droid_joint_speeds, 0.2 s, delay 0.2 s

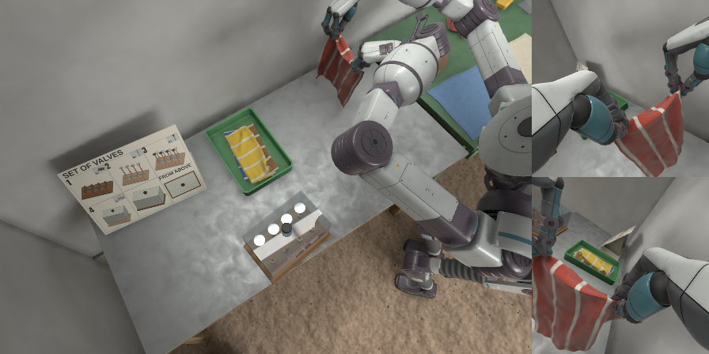R joints 122 66 -60 88 114 -74 -31, 775 -376 304, 11 19 -98, 55 81 22, 0, tips 20 46 153, 31 62 155, 5 61 154. L joints 151 -1 -89 104 64 -108 134, 641 -264 309, 38 -17 -91, -83 -50 -25, 0, tips 20 -50 153, 30 -59 154, 5 -61 155. Torso joints 291. Base. Camera 519 630 1268, 23 -36 -91, -91 -42 -6

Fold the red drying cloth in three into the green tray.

[-0.05, 0.14, 0.01, 0.12, -0.06, 0.10, 0.12, 1.00, 0.000, 0.000, 0.000, 0.000, 0.000, 0.000, 0.000, 0.000, 0.000, 0.02, -0.08, 0.02, -0.06, -0.02, 0.02, -0.09, 1.00, 0.000, 0.000, 0.000, 0.000, 0.000, 0.000, 0.000, 0.000, 0.000, 0.000, 0.000, 0.000, 0.00]
